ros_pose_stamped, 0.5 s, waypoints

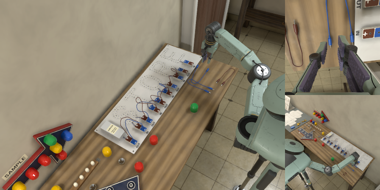R 636 -471 921, 3 1 -100, 99 -13 3, 22. Base. Camera 250 716 2102, 39 -49 -78, -84 -54 -8
pose: {position: {x: 0.6356, y: -0.4715, z: 0.9215}, orientation: {x: 0.751, y: 0.660, z: 0.015, w: 0.008}}
gripper: {position: 0.0218}
base: {forward: 0.0000, left: 0.0000, turn_left: 0.000}

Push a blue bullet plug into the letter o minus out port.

pose: {position: {x: 0.6266, y: -0.4880, z: 0.8512}, orientation: {x: 0.716, y: 0.698, z: -0.002, w: 0.002}}
